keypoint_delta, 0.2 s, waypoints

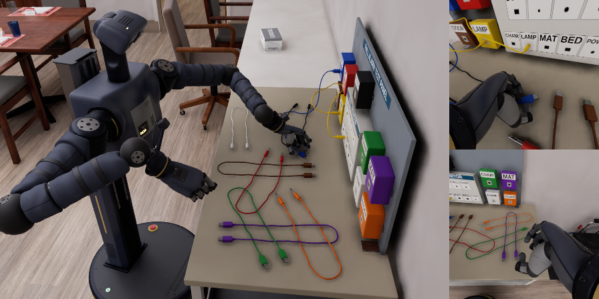R -93 717 856, 21 87 45, 90 0 -43, 14, tips 18 26 107, 18 67 108, 6 43 75, -10 40 67, -21 39 59. L 265 932 1300, 27 86 -43, -85 0 -53, 14, tips 17 -26 107, 17 -68 108, 6 -43 74, -10 -40 66, -21 -39 59. Base. Camera 941, -2 57 82, 100 4 0

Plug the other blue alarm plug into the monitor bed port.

R499500500496499503505499499t500500500i500500500m500500500r500500500l500500500 L499509499504500503497500498t500500500i499500500m500500500r500500500l500500500 B500500500
